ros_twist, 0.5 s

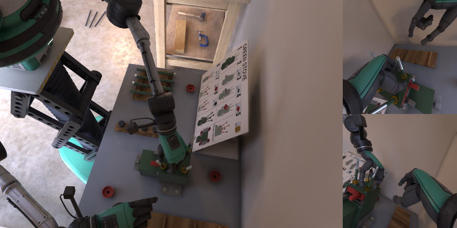R 444 -367 230, 59 49 -64, 68 14 72, 20, tips 15 23 124, 15 71 125, 7 43 74, -10 40 66, -21 39 60. L 470 -243 183, -16 -15 -98, -71 71 1, 19, tips 15 -23 124, 15 -71 125, 6 -44 73, -10 -41 65, -22 -40 59. Base. Camera 511 -445 883, -7 49 -87, 99 17 2

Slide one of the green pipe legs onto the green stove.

right_twist: {linear: {x: 0.000, y: 0.000, z: 0.000}, angular: {x: 0.00, y: 0.00, z: 0.00}}
right_gripper: {position: 0.020}
right_thumb: {thumb_x: 0.000, thumb_y: 0.000, thumb_z: 0.000}
right_index: {index_x: 0.000, index_y: 0.000, index_z: 0.000}
right_middle: {middle_x: 0.000, middle_y: 0.000, middle_z: 0.000}
right_ring: {ring_x: 0.000, ring_y: 0.000, ring_z: 0.000}
right_little: {little_x: 0.000, little_y: 0.000, little_z: 0.000}
left_twist: {linear: {x: 0.017, y: 0.019, z: 0.113}, angular: {x: 0.00, y: 0.00, z: 0.00}}
left_gripper: {position: 0.019}
left_thumb: {thumb_x: 0.000, thumb_y: 0.000, thumb_z: 0.000}
left_index: {index_x: 0.000, index_y: 0.000, index_z: 0.000}
left_middle: {middle_x: 0.001, middle_y: 0.000, middle_z: 0.002}
left_ring: {ring_x: 0.000, ring_y: 0.002, ring_z: 0.001}
left_little: {little_x: 0.002, little_y: 0.002, little_z: 0.002}
cmd_vel: {linear: {x: 0.000, y: 0.000}, angular: {z: 0.000}}
